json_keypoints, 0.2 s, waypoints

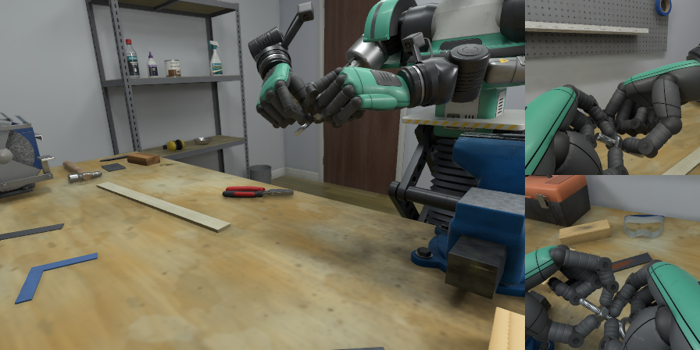R 574 -31 209, -22 63 -75, 95 31 -3, 0, tips 18 37 106, 19 54 108, 6 45 62, -10 43 57, -21 41 52. L 576 -28 218, 28 -74 -62, -86 10 -50, 5, tips 18 -32 107, 18 -59 108, 6 -45 62, -10 -43 56, -22 -42 51. Camera 969 315 280, -61 -74 -28, -77 64 -5
{"right": {"points": [601.2, -106.1, 298.9, 564.8, -34.1, 209.6, 583.9, -28.0, 209.0], "thumb": [17.6, 36.8, 105.9], "index": [18.7, 54.1, 108.1], "middle": [6.4, 45.2, 62.4], "ring": [-10.4, 43.1, 56.5], "little": [-21.3, 40.6, 52.1]}, "left": {"points": [543.1, 60.6, 292.3, 565.8, -26.6, 212.1, 587.1, -29.0, 224.7], "thumb": [18.2, -32.5, 106.5], "index": [18.2, -59.2, 107.7], "middle": [6.3, -45.4, 62.4], "ring": [-10.3, -42.9, 56.1], "little": [-21.9, -41.9, 50.8]}}

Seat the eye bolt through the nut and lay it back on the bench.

{"right": {"points": [601.8, -105.3, 299.6, 565.4, -34.2, 209.5, 584.7, -27.9, 208.9], "thumb": [18.5, 42.2, 103.5], "index": [19.8, 47.3, 104.0], "middle": [6.4, 44.5, 63.6], "ring": [-9.8, 41.9, 56.5], "little": [-21.2, 41.2, 51.8]}, "left": {"points": [543.7, 60.6, 293.2, 563.4, -25.9, 210.9, 589.6, -29.1, 226.1], "thumb": [18.5, -29.0, 107.7], "index": [18.1, -63.5, 107.9], "middle": [6.4, -45.0, 62.7], "ring": [-10.6, -42.4, 55.7], "little": [-21.6, -41.9, 50.7]}}
